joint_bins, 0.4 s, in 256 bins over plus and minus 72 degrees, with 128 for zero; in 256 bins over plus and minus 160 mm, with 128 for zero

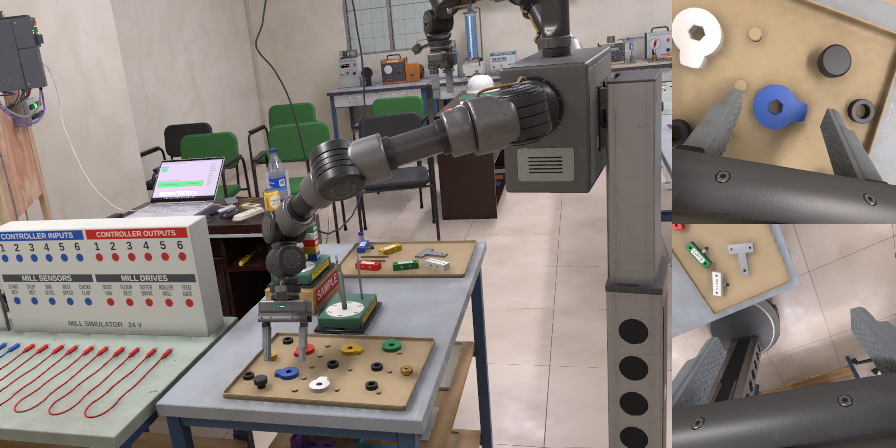R joints -26 140 34 100 -77 42 131, 469 -426 488, 0 0 -100, 0 -100 0, 110. L joints 82 30 -128 59 -69 -4 48, 552 494 49, -10 43 -90, 97 23 0, 69. Torso joints 831. Base. Camera -280 1692 746, 47 -84 -27, -88 -45 -12

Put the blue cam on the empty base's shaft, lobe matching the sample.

128 128 128 129 128 128 128 255 121 126 132 119 129 126 124 160 129 128 128 128
